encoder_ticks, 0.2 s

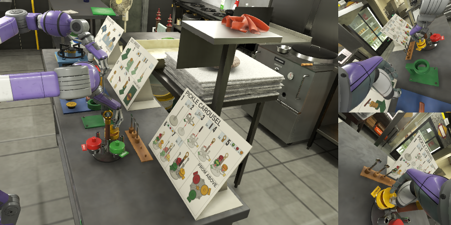R joints 124 21 -113 105 -120 94 -74, 519 -98 104, -6 -25 -97, 91 -41 5, 9, tips 14 34 125, 24 58 125, 6 60 125, -10 42 59. L joints 128 62 -100 97 107 -55 -16, 538 222 202, 0 0 -100, -66 75 -1, 33, tips 15 -23 124, 24 -70 125, 6 -70 125, -10 -40 66. Torso joints 452. Base. Camera 250 -1068 748, 41 77 -49, 90 -42 11
3457,2289,763,3238,683,3121,1202,9,14,34,125,24,58,125,6,60,125,-10,42,59,3499,2749,912,3155,3263,1418,1861,33,15,-23,124,24,-70,125,6,-70,125,-10,-40,66,452,0,0,2048

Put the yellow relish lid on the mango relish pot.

3447,2288,757,3238,671,3115,1212,0,15,40,123,23,57,125,6,56,123,-10,42,58,3499,2749,912,3155,3263,1418,1861,33,15,-22,124,24,-71,125,6,-70,125,-10,-40,66,452,0,0,2048
